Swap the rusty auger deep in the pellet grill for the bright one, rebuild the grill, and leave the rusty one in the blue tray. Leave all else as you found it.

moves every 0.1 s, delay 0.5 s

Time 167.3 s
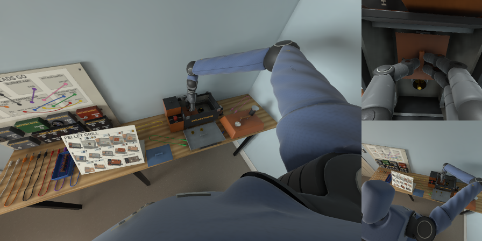C552 R519691433500600501470499595005t500485675i515513677m485513677e603560381 E486552

R501502500
R501503500
R500503499
R499503498
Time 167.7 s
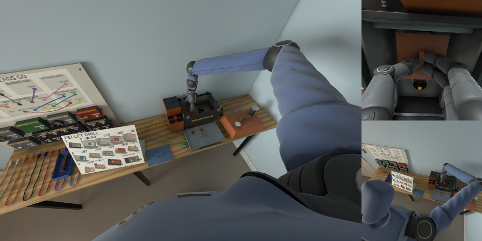C552 R519691434500600501471499596005t500485675i515513677m485513677e603560381 E486552

R500504498
R500504499
R500503499501500500500
R499503499e497502501
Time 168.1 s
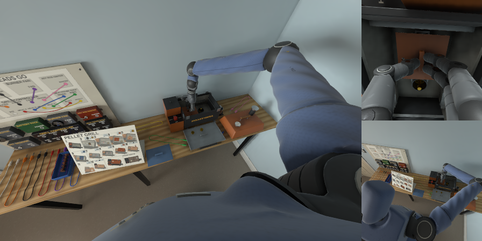C552 R520693434500600501471499596005t500485675i515513677m485513677e602561381 E486552

R499503499
R499503499
R499504499
R499502499
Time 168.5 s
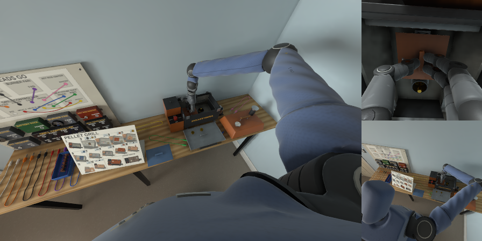C552 R520696434500600501471499596005t500485675i515513677m485513677e602563381 E486552

R500498499
hold
hold
hold
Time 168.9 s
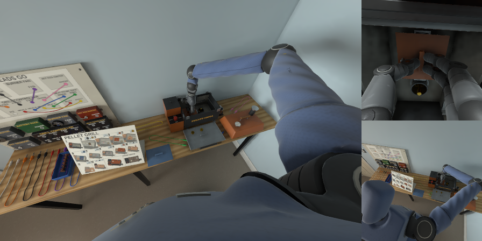C552 R520699434500600501471499596005t500485675i515513677m485513677e602564381 E486552

hold
hold
Rt500523488i500480491m500480491
Rt500509496i500492497m500492497
